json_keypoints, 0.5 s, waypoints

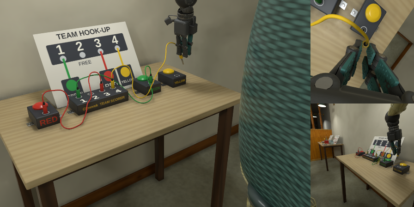R 698 -200 173, 19 -16 -97, 25 -95 20, 13. Camera -206 616 513, 73 -53 -43, -60 -80 -1
{"arm": {"points": [675.8, -181.1, 289.1, 694.3, -184.3, 169.4, 702.3, -215.2, 175.9]}}

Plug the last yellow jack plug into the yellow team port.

{"arm": {"points": [683.8, -203.8, 262.1, 724.7, -195.3, 149.2, 725.3, -215.3, 149.6]}}
